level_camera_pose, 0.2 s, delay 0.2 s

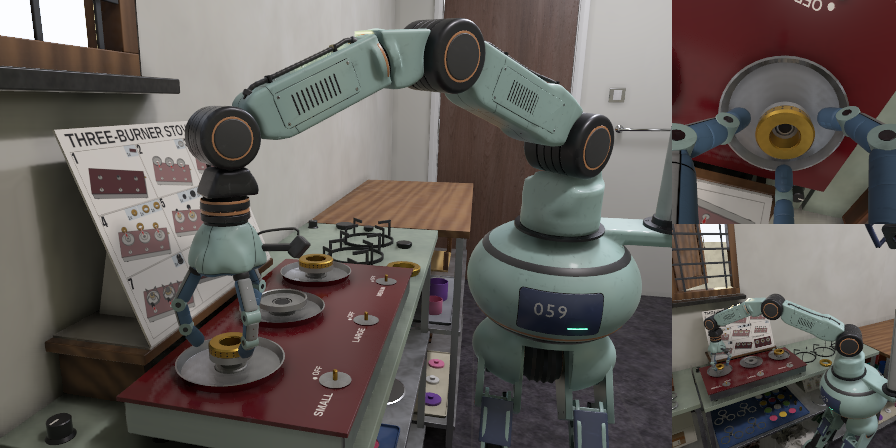R -136 292 632, 0 100 -1, -42 -1 -91, 67, tips 0 -42 147, 36 21 147, -36 21 146. Base. Camera 408, 0 23 97, 100 0 0
R466573408500600499458499409067t500500500i500500500m500500500 B500500500

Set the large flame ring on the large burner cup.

R476567421500600500458499409091t500487500i511506500m489507500
